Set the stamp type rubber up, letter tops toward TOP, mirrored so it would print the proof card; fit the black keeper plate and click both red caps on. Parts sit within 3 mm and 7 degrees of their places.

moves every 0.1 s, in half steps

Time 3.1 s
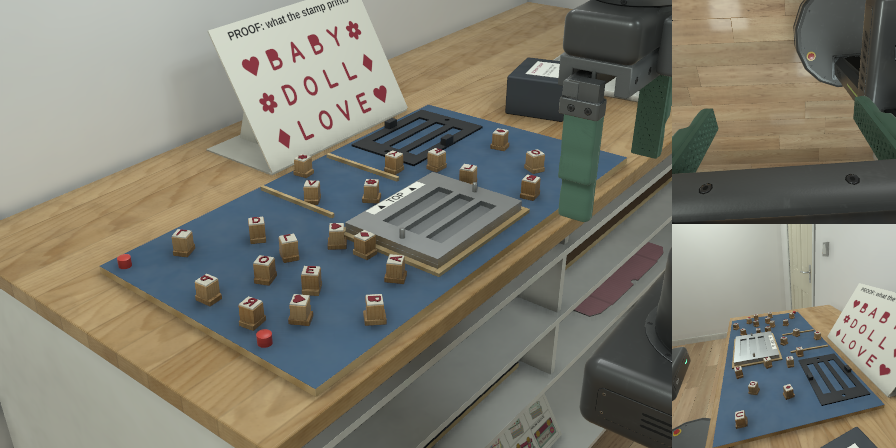C529 R549563386500600500563500578110e611490453

R500500502500500500460
R499500506500502500460
R494500515500502500460
R484502538500508500500
R471508566500516500500
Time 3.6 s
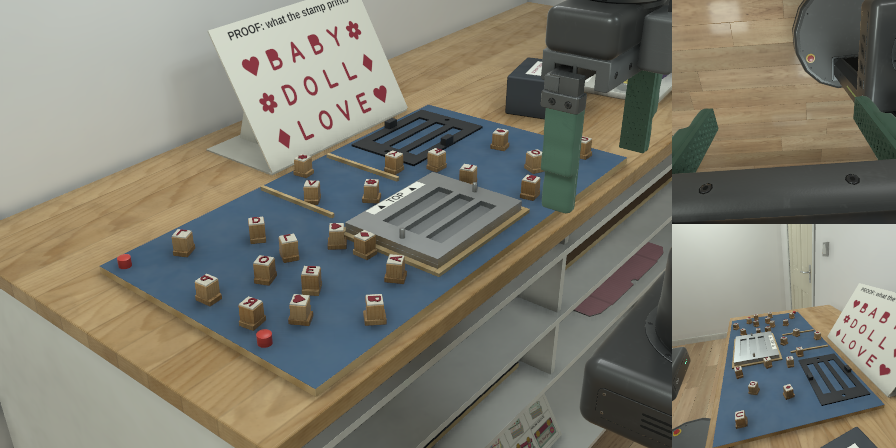C529 R547563391500600500566500575110e612490454

R460516589500520500500
R453522602500522500500
R452528608500524502460
R450532610502524502460
R450536610502524500471
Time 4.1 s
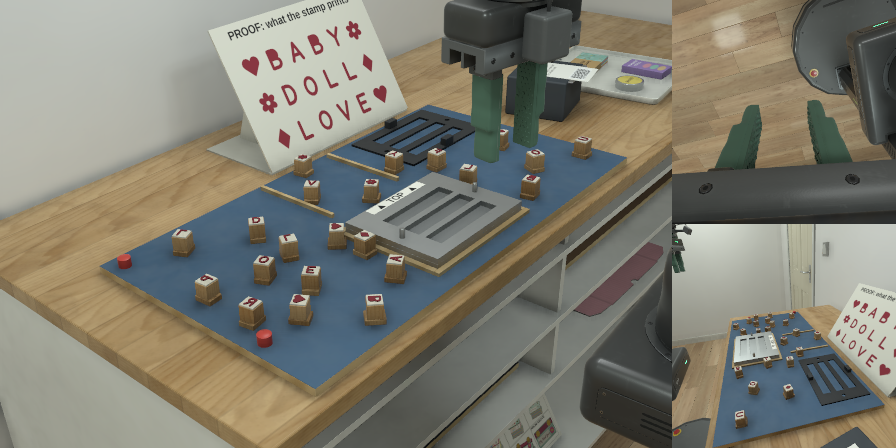C529 R534570418500600499580500559029e618491454

R450540608502524500500
R452544608502524502500
R452546608502524502500
R450548610502524502500
R450550610502524500500
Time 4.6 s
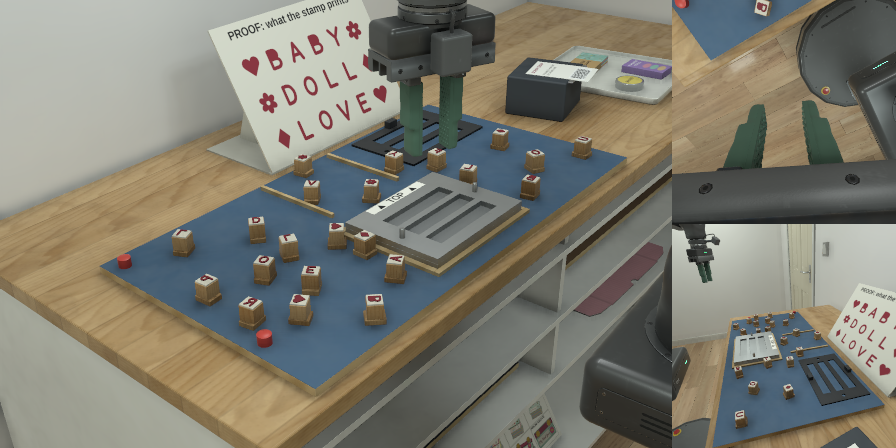C529 R523581444500600499591500542028e609490446

R450554608502526500500
R450556608502526502500
R452558608502524502500
R452560608502524500500
R450562608502524500500
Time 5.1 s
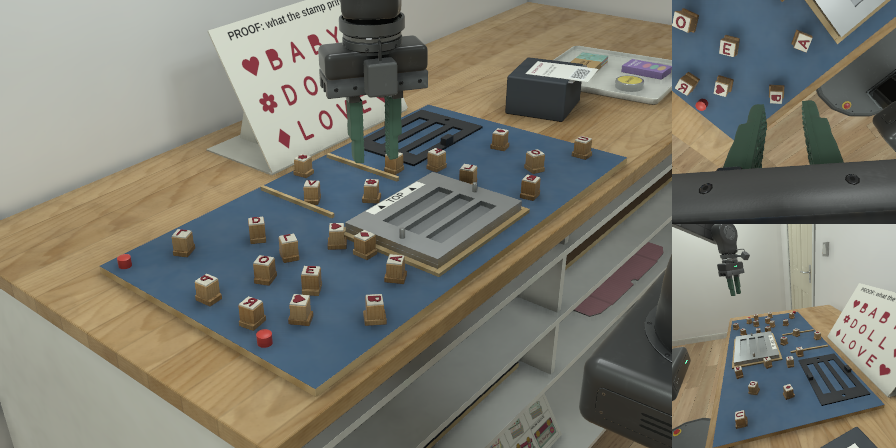C529 R510596472500600499598500520028e586492448

R450564610502524500500
R453562604502524502500
R458560595502522502500
R470546572502516500500
R481528544502510500500
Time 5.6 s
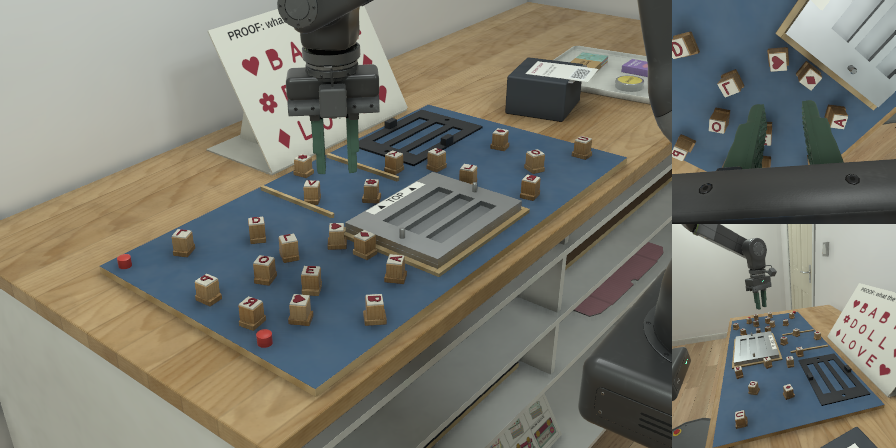C529 R498612499501600499600499500028e563499460

R492510519
hold
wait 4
R502498498
hold
hold
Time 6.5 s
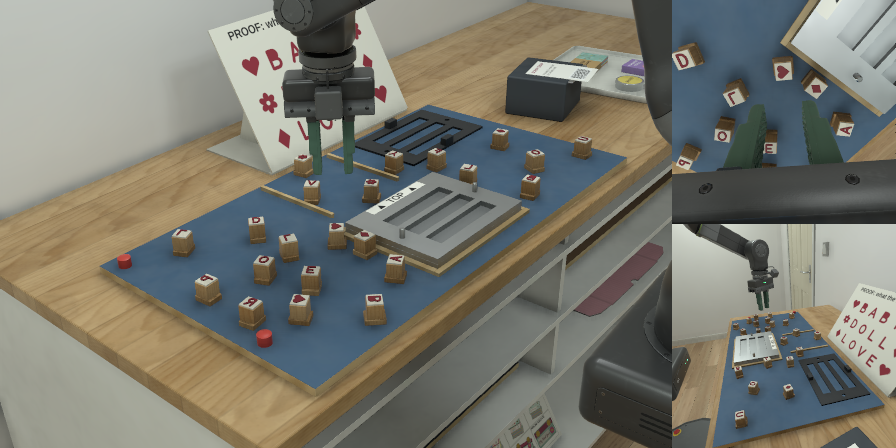C529 R497613500500600500600500499028e561501461

R504504500
R502532504
R503564508
R501580510
R503580508
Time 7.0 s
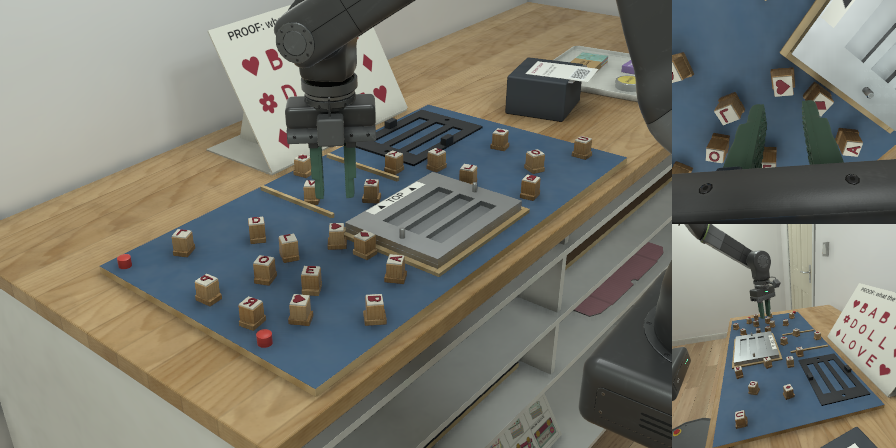C529 R497625501501600500600499499028e555504464

R502568504
R502552500
R502534500
R502522500
R502510500
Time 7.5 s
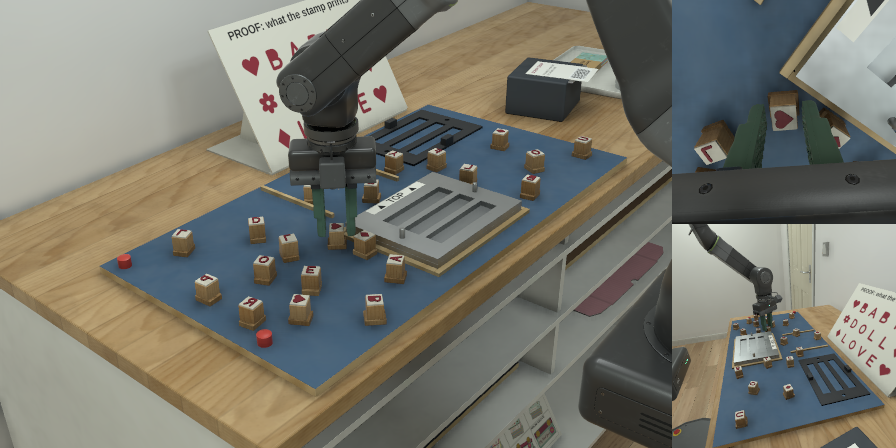C529 R497638502501600500600499499028e547510467

hold
hold
R502498500500500502472
hold
hold
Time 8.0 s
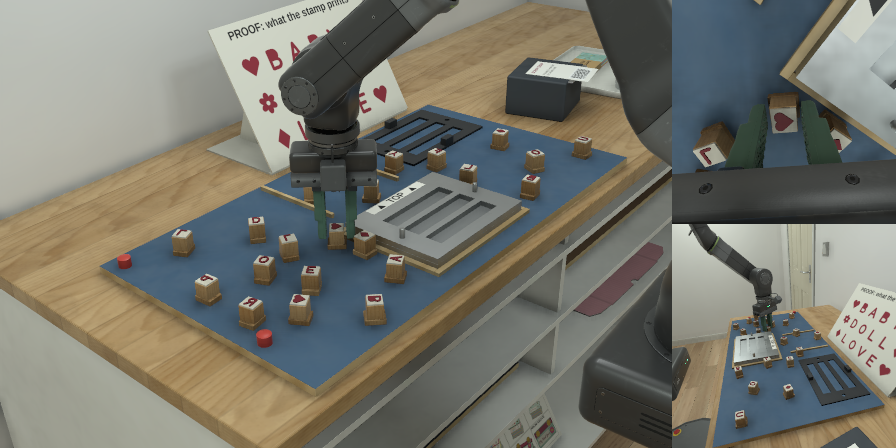C529 R497638502500600500600500499019e547510467

hold
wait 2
R502494500
R502472500
R502446500
R504432500
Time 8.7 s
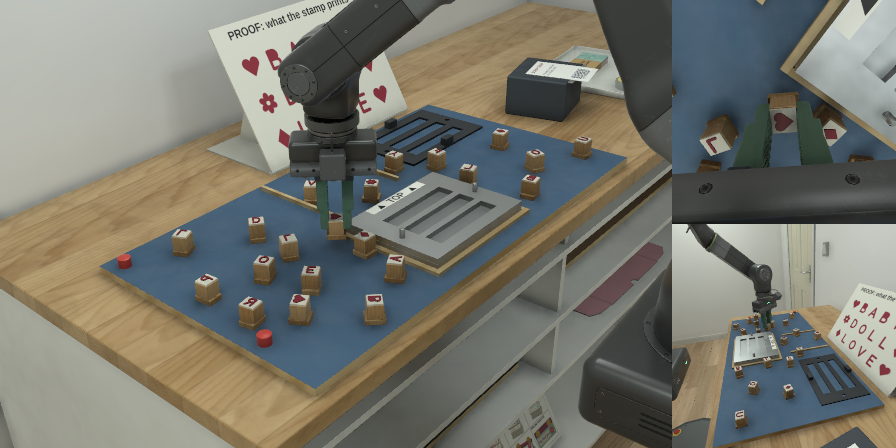C529 R497633502499600500600501499019e551507465

R508434503500502500500
R524448517500512498500
R546466533500524498500
R572484552500538500500
R594496566500548500500
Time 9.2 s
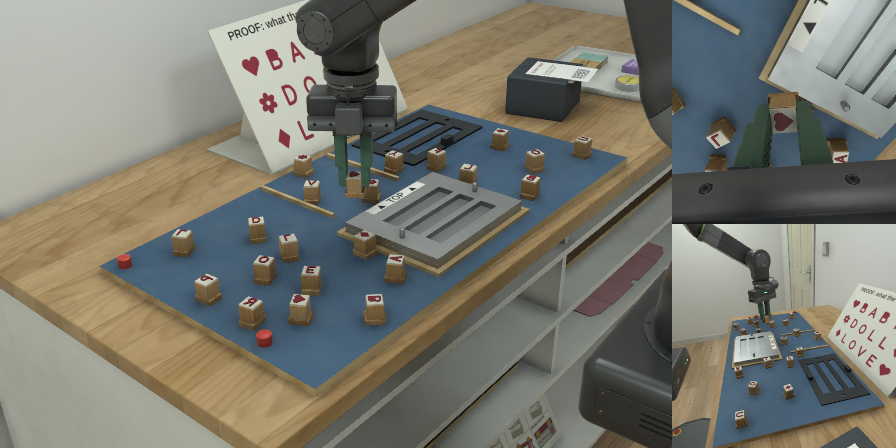C529 R506621509500600500598500482019e561501466

R603504573500554500500
R603508573502554500500
R596508570502552500500
R587508561502544498500
R559508542502530498500
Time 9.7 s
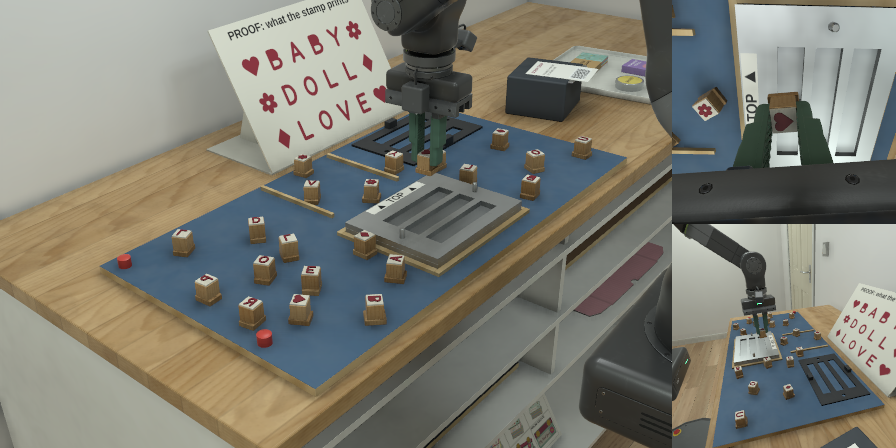C529 R532623527499600500580500439019e571499474

R532504521502516498500
R513500507500506500500
R504500500500502500500
hold
hold
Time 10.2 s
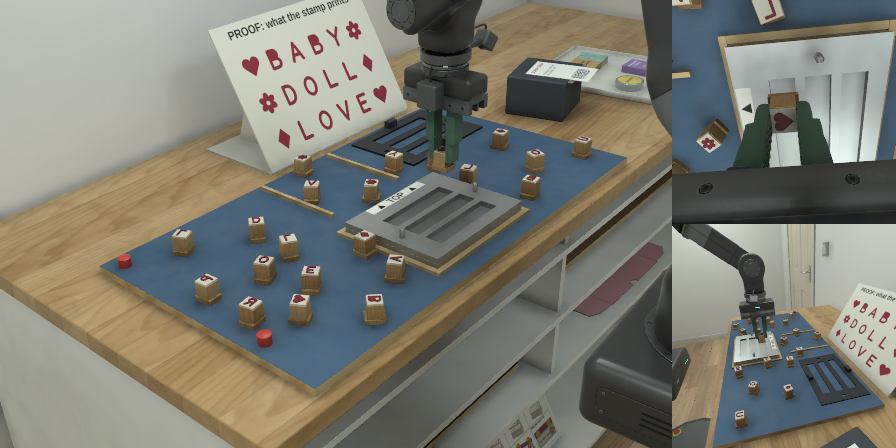C529 R536624530500600500575500433019e572500476

R500512500
R500526500
R500534500
R500532500
R500528498
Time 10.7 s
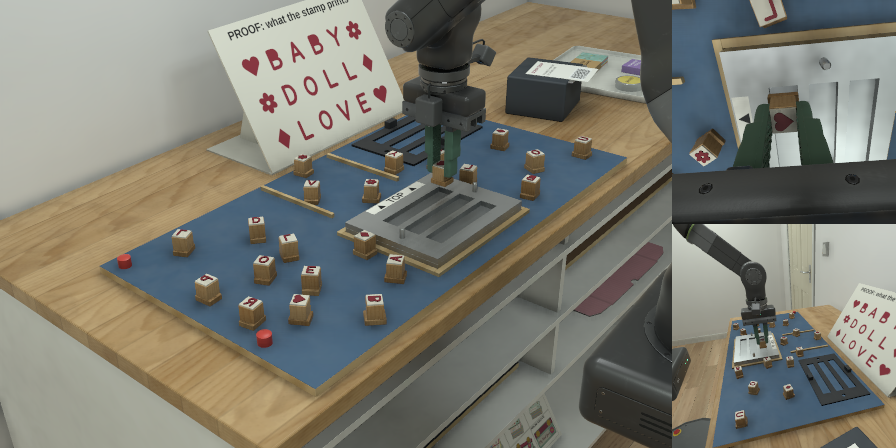C529 R536630530500600500575500434019e569502479

R502524498
R502520498
R502516498
R500508500
hold
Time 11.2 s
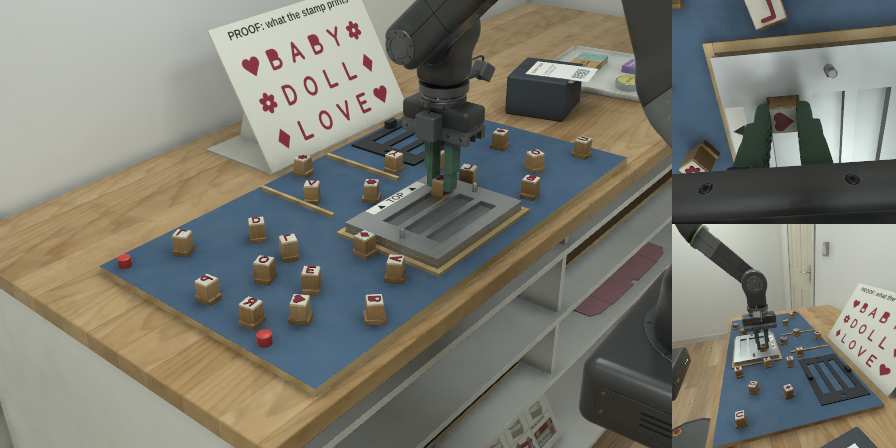C529 R535635530500600500575500434019e566504481

hold
R502502498500500500510
R502502498500500500509
hold
hold
R500494500
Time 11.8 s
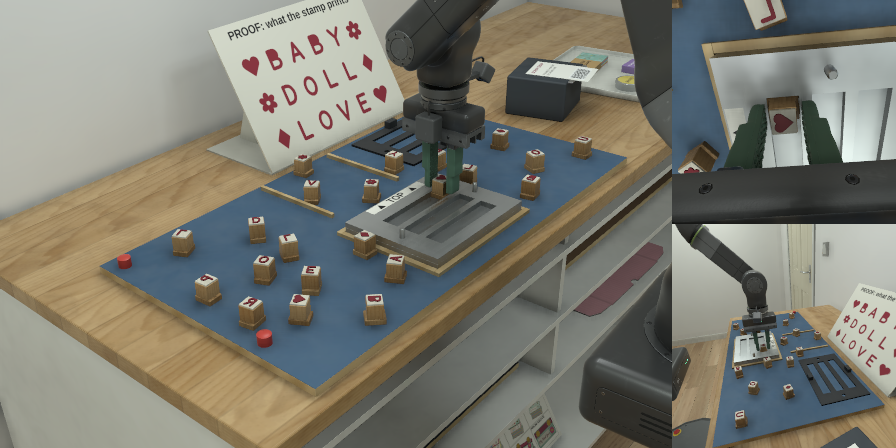C529 R536636530500600500575500434028e566504481

R500478500
R502460500
R508450499500508500500
R516452500500518500500
R536462502500542500500
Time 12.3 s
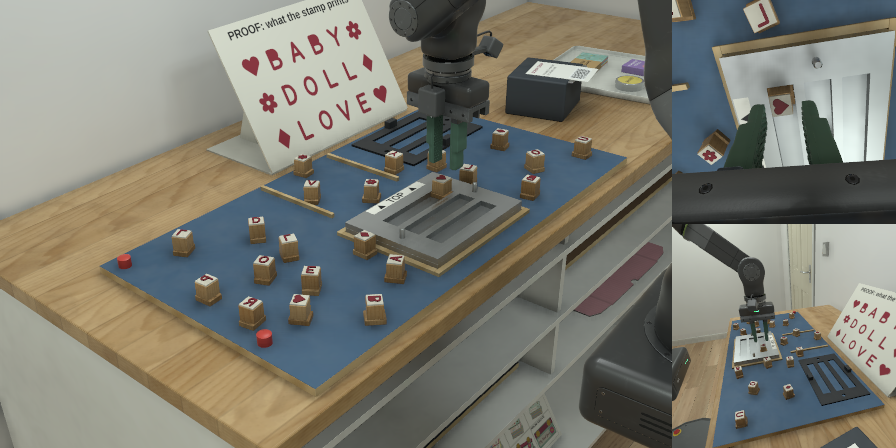C529 R538625531500600500568500427028e571500477

R557474504500566500500
R569488504500582500500
R575498506500590500500
R577504507500594500500
R577504507500594498500
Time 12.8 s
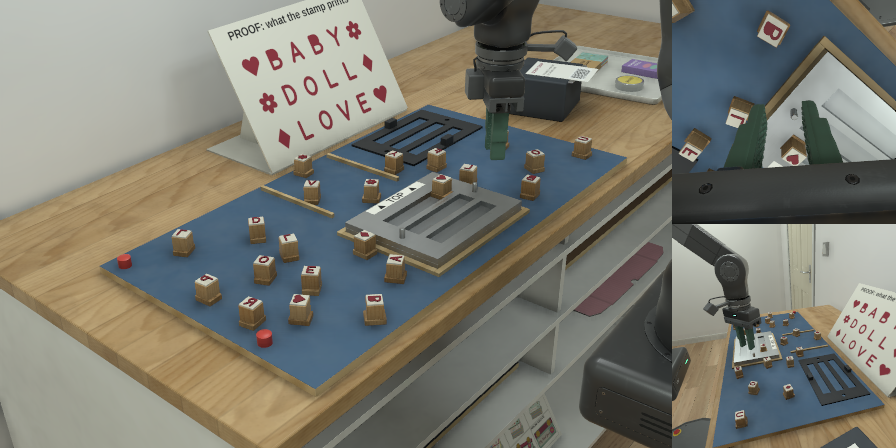C529 R557624533499600500495500400028e581497475

R573506506500588498500
R563506505502576500500
R543504503502552500500
R524502501500528498500
R510502499500512498500
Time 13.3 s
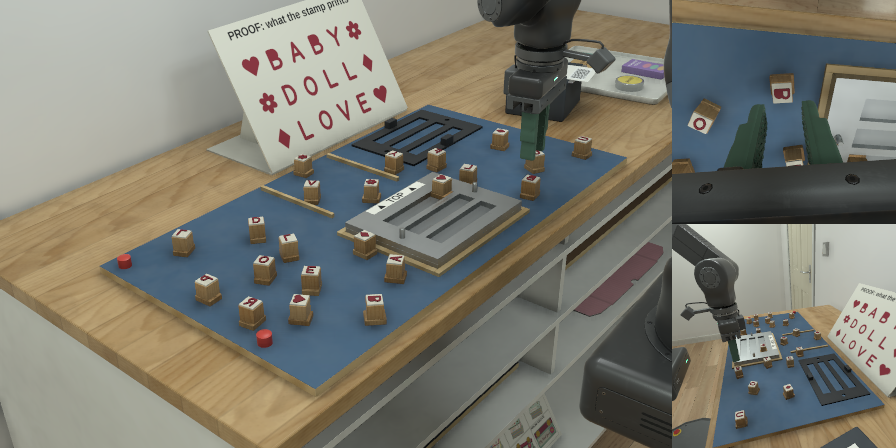C529 R569625534500600500447500415028e586496476

R502500498
hold
hold
R500520500500500500500
R502542502500502500500
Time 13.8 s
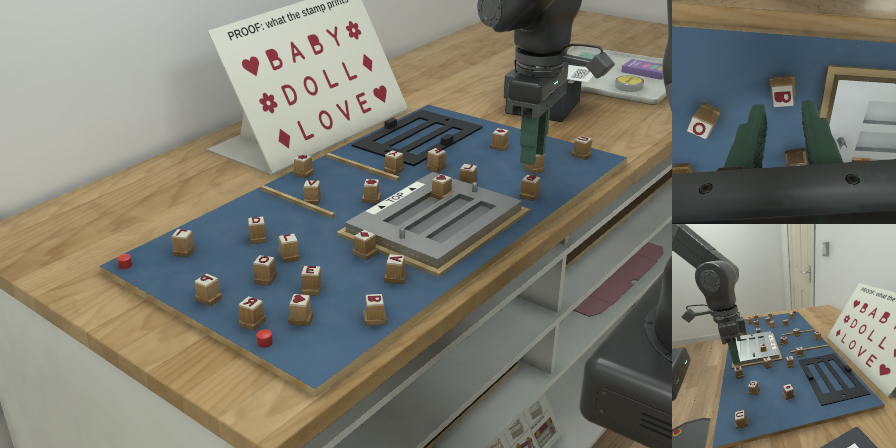C529 R569626534500600500446500416028e586496477

R502552502
R500548500
R500538498
R500526498
R502512498
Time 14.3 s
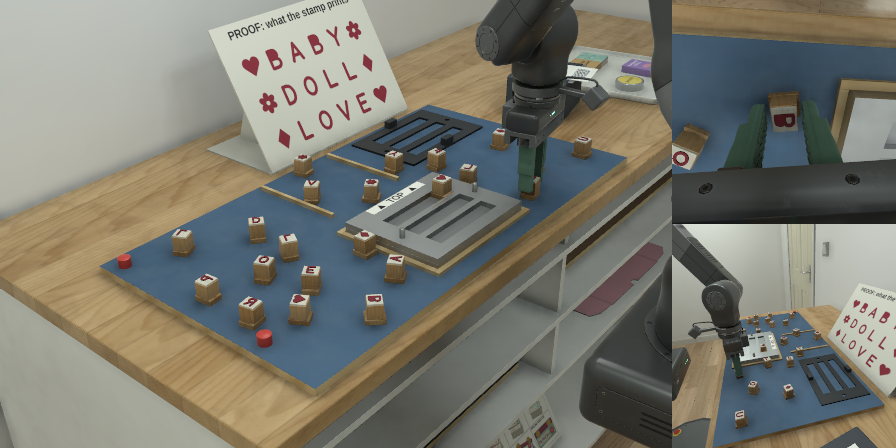C529 R569638534500600500446500416028e580501486

R502504498
hold
hold
R500498498500500500472
hold
hold
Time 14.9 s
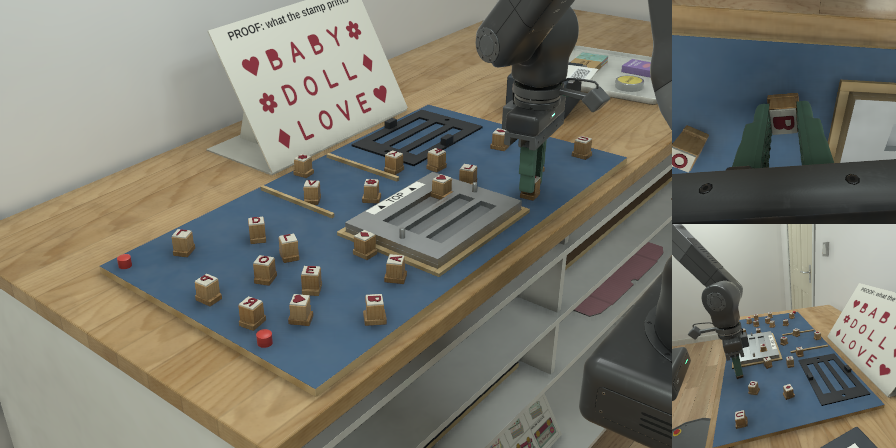C529 R569638534500600500446500416019e580501486

hold
R502494500
R500474500
R500452498
R493438495500492500500
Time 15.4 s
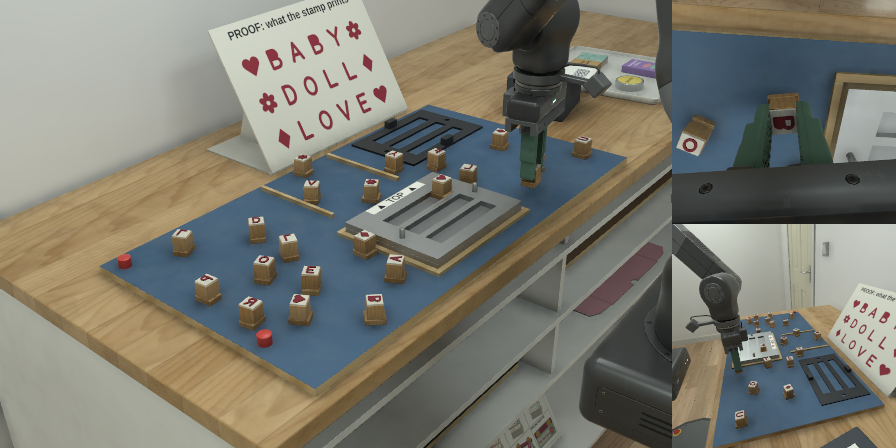C529 R569632534500600500446500416019e582499483

R485438494500482500500
R461452490500458500500
R440468485500434500500
R422484483500416500500
R415498481500408500500
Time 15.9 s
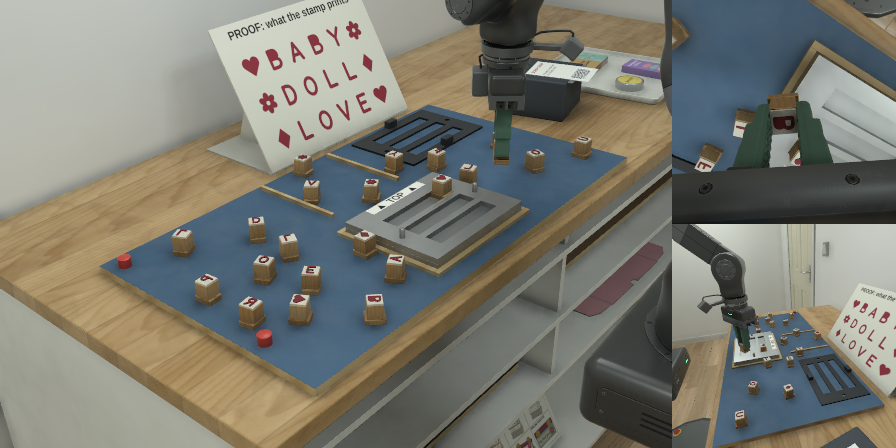C529 R554622531501600500498500400019e583496474

R413506479498406500500
R415506479498406502500
R419508481500412502500
R430508482500422502500
R452506487500446502500
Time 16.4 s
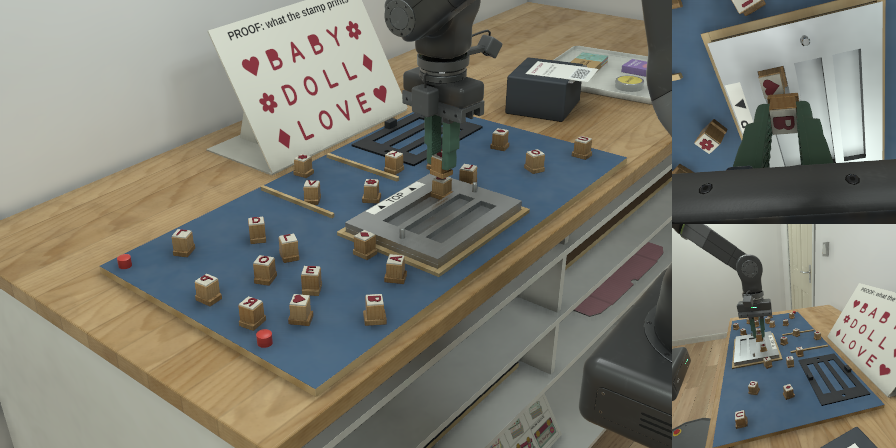C529 R533625526500600500569500428019e572499474

R475500493500472502500
R492500497500490500500
hold
hold
hold
R504508500
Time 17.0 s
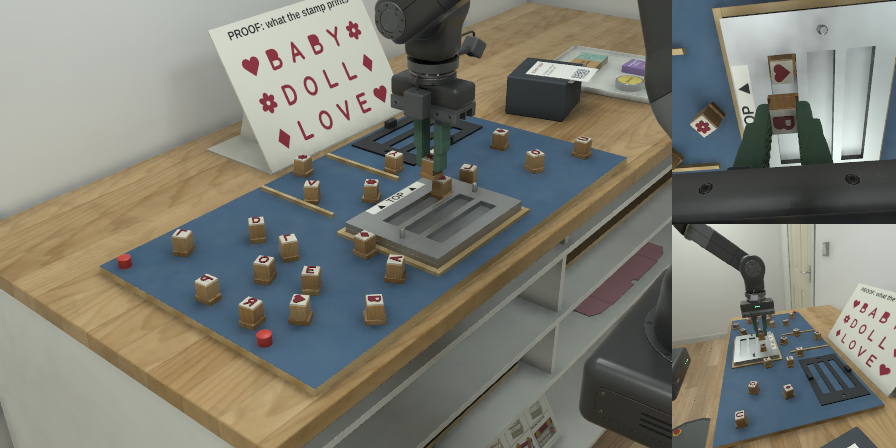C529 R531625526500600500575500433019e570500474

R504520500
R502530500
R502532500
R502528500
R504524502500500502500
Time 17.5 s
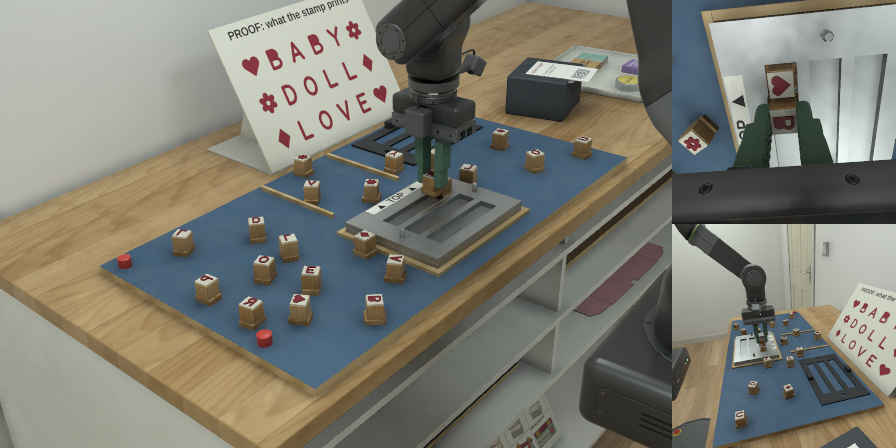C529 R532632526500600500575500433019e566502477

R504520500
R502516500
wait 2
R502500500500500500510
R502500500500500500509
hold
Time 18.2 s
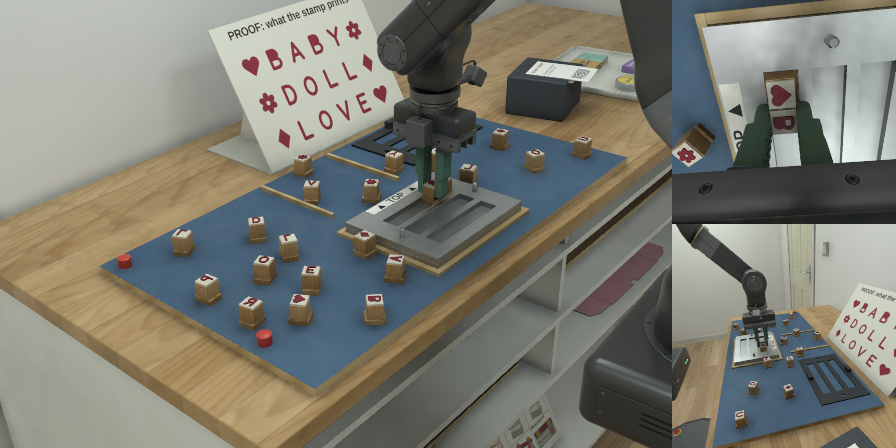C529 R532635526500600500575500433019e564504479

hold
hold
R500500498
R500496498
R502478498
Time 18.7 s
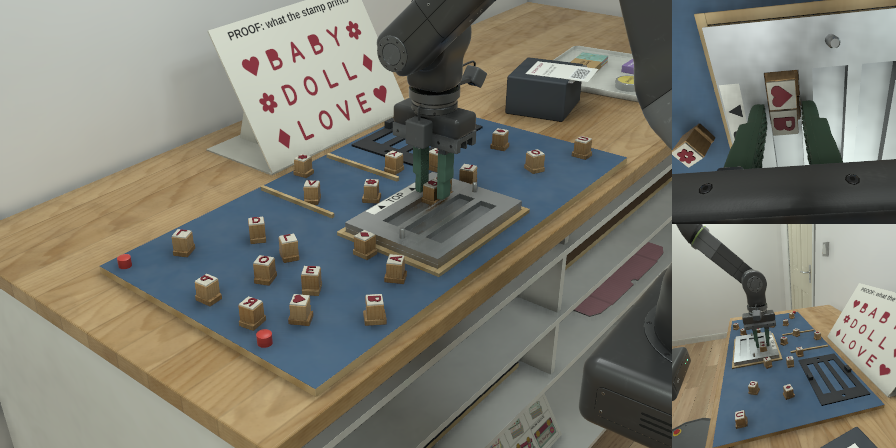C529 R532636526500600500575500433028e564504479

R502456498
R499444490500496500500
R494446479500492500500
R485458451500484500500
R475472422500476500500
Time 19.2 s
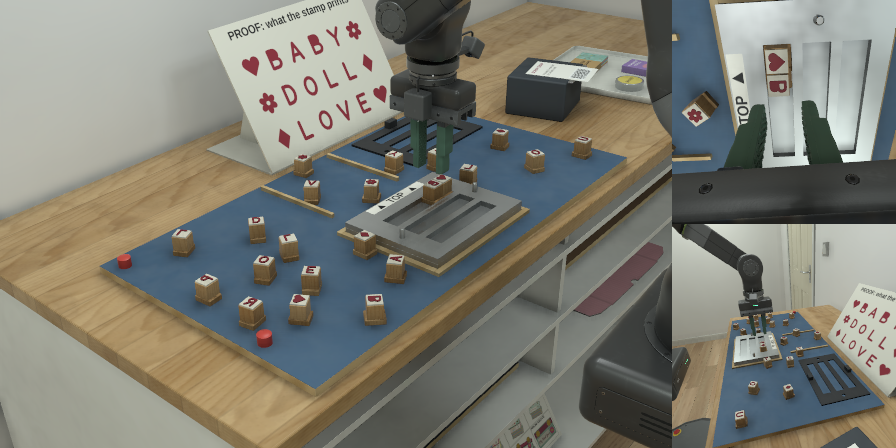C529 R530623521500600500579500438028e571499471

R467488403500470500500
R466498395500468500500
R464506391500466500500
R464508391498466500500
R467510399498468500500
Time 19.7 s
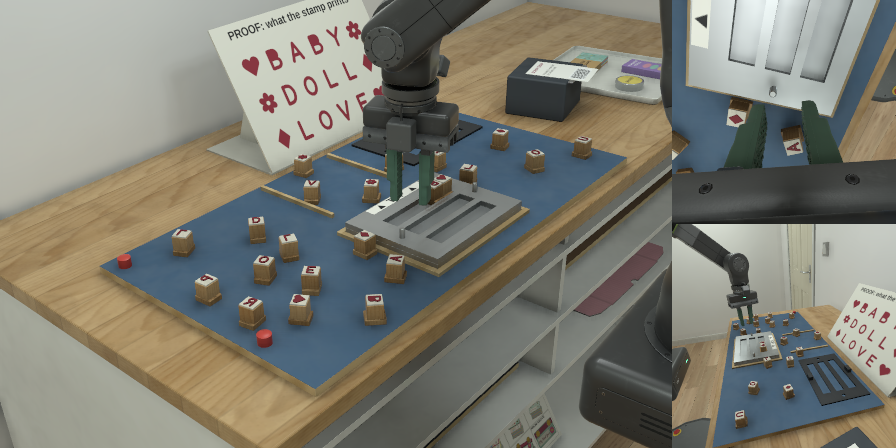C529 R522623497500600501592500461028e572496458

R470510411498472500500
R481508438498480500500
R490504467498490502500
R497502488498496502500
hold
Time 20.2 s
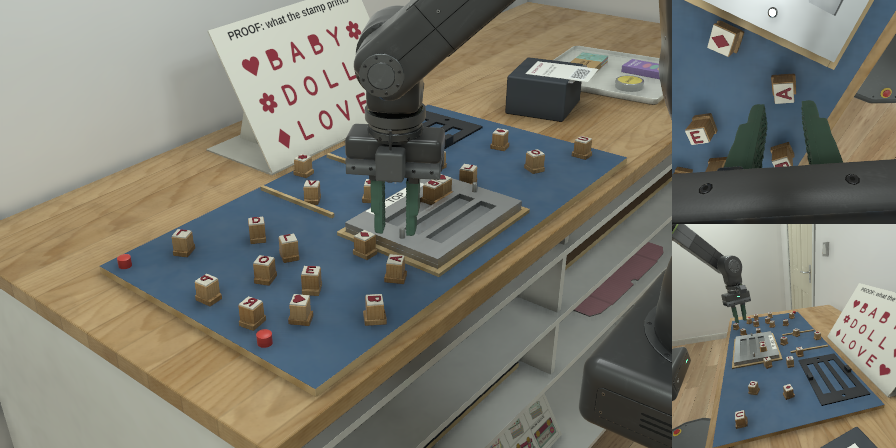C529 R516625480500600500598500479028e570496453

hold
hold
hold
R502520500500502500500
R502542500500504500500
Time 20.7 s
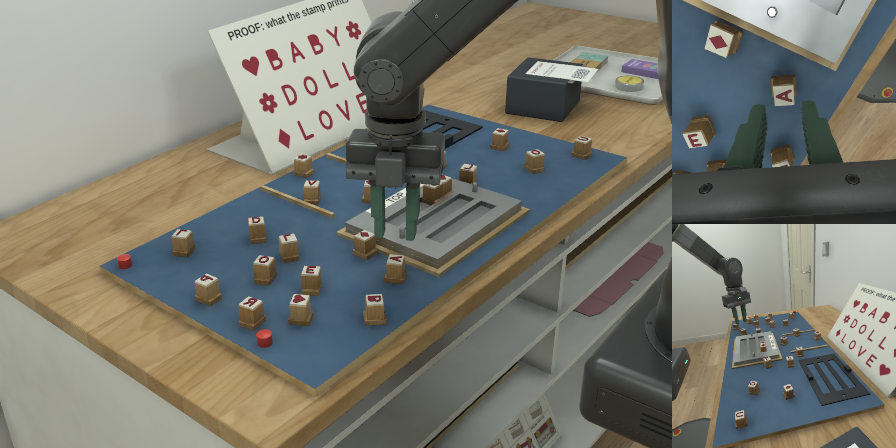C529 R516628480500600500598500478028e569496453

R500552500
R502550500
R502538500
R502526500
R502512500
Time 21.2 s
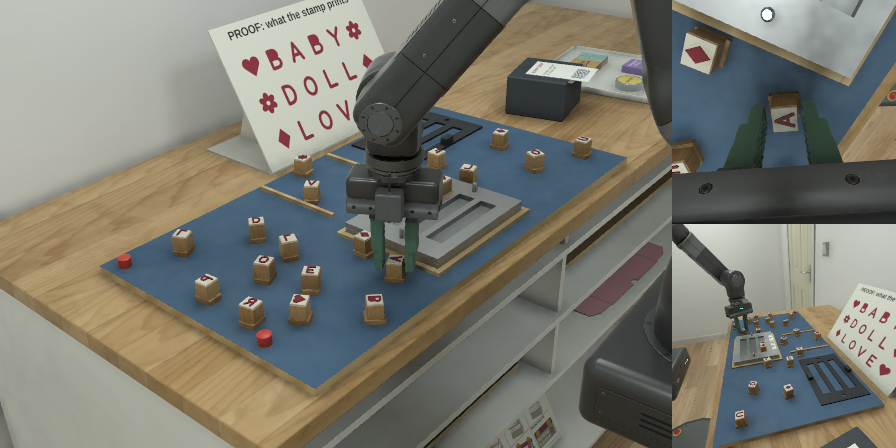C529 R516638480500600500597500477028e559501455

hold
hold
R502500500500500500472
hold
hold
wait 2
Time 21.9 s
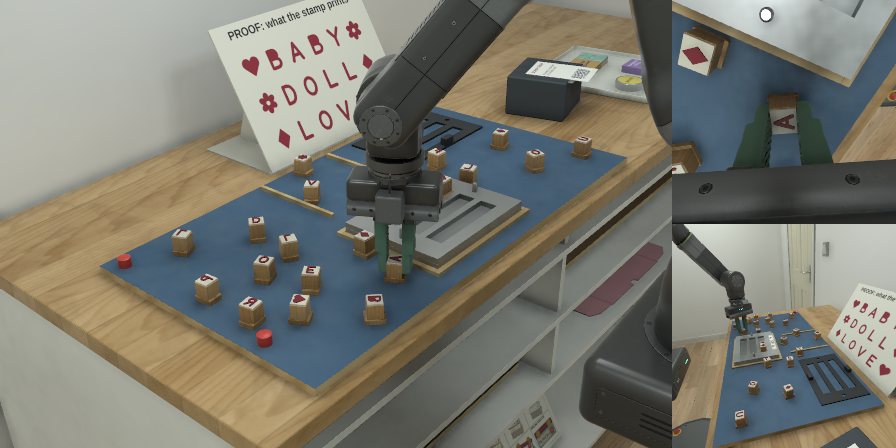C529 R516638480500600500597500477019e558501455

hold
R502494500
R502472500
R502448502
R505436509500504500500
R509438525500508500500
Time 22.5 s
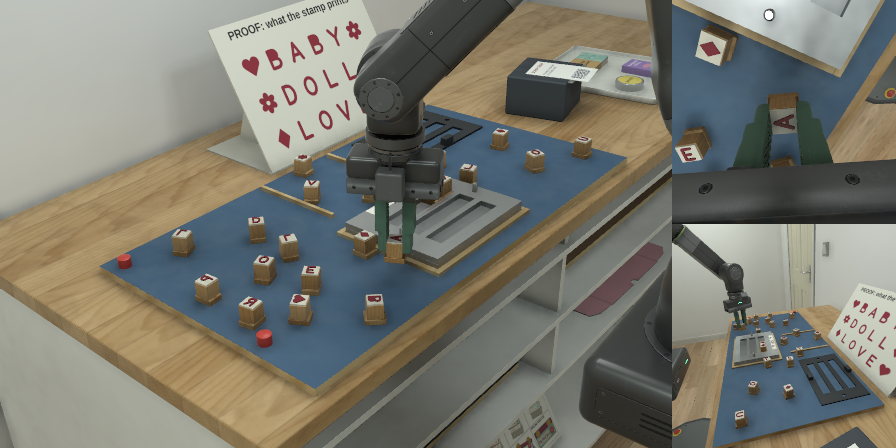C529 R516631480500600500597500477019e566498454

R517452559500520500500
R526470590500530500500
R533490615500538498500
R538504625502542498500
R536510621502542500500
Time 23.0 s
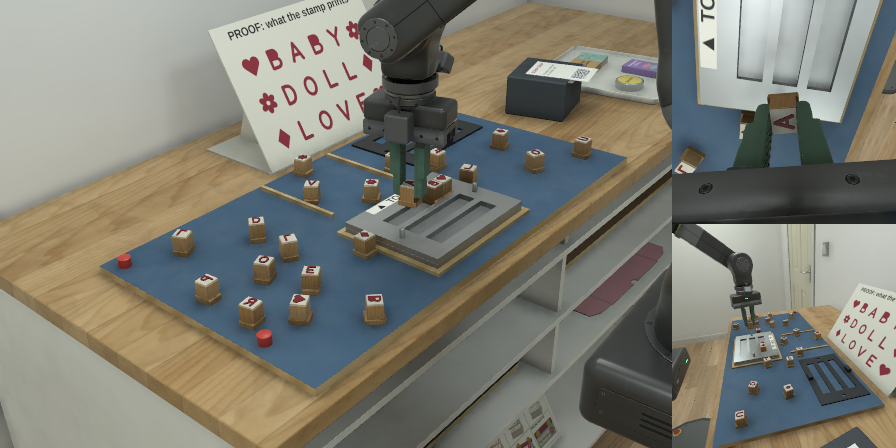C529 R523623504500600499587499450019e571497463

R532508607502538500500
R522506574502526500500
R512504539502514500500
R506502513
hold
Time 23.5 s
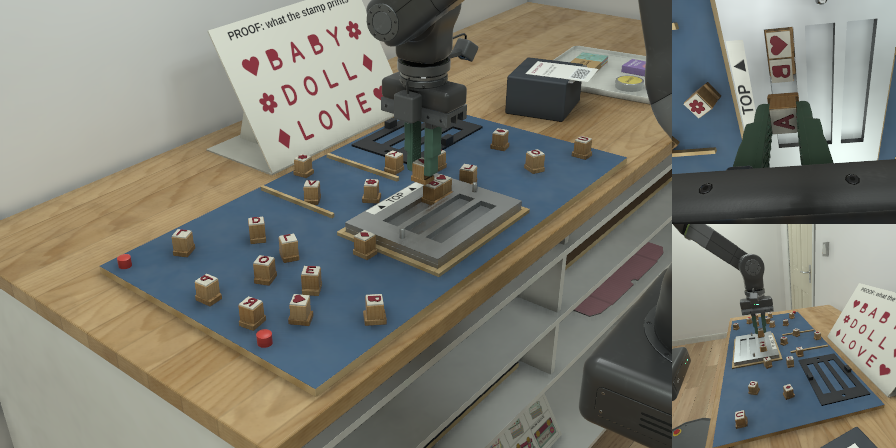C529 R528624522500600500575500433019e569499472

hold
hold
R502510498
R502522498
R502530500
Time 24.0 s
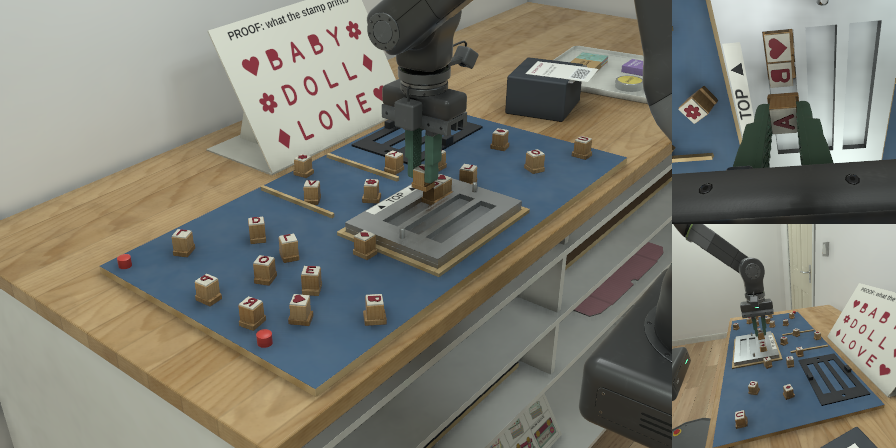C529 R528628521500600500575500434019e568500473

R502530500
R502528500
R502524502
R504520502
R504516500
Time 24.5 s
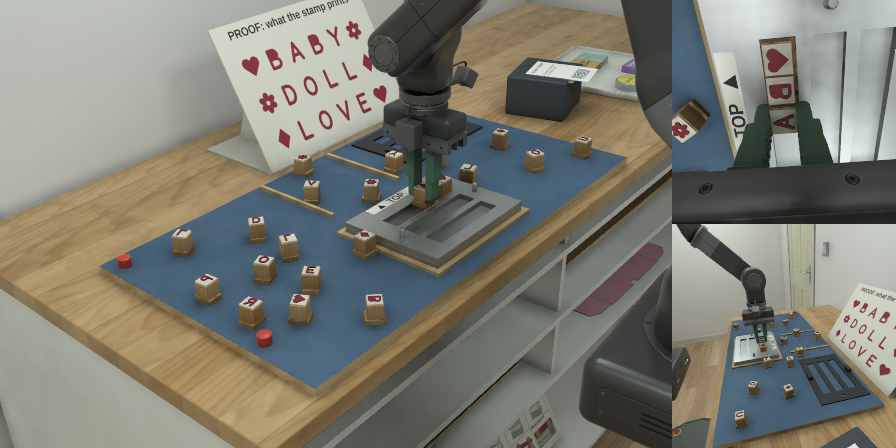C529 R528635522500600500575500434019e564503476

R502510500
hold
hold
R502500498500500500510
R502500498500500500509
hold
